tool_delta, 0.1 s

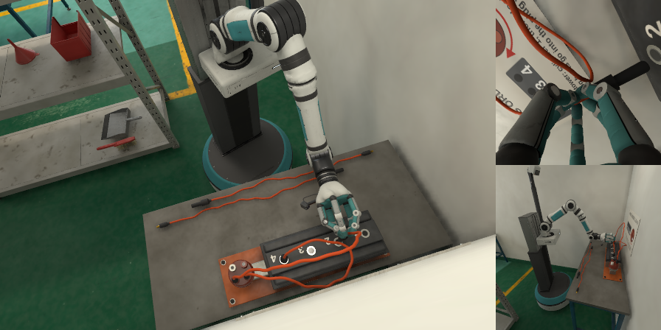R 203 802 177, 18 0 -98, 98 0 18, 9, tips 0 -7 141, 10 -8 144, 9 11 144, -11 11 146, -10 -7 144. Base. Camera 1828, -8 89 45, 100 9 0

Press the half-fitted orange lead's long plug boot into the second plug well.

R504499501500498499491t500504498i487508490m490487490r513486488l512508491
